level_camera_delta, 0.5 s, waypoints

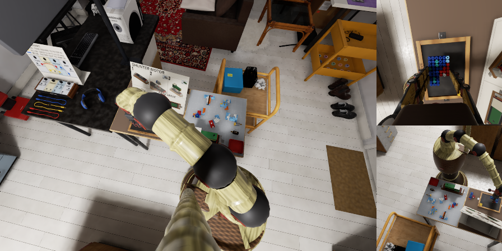R -331 924 387, 1 100 0, 24 0 97, 58. Base. Camera 1003, 1 93 36, 100 -1 0

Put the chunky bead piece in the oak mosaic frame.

R470516498500498501493 B500500500
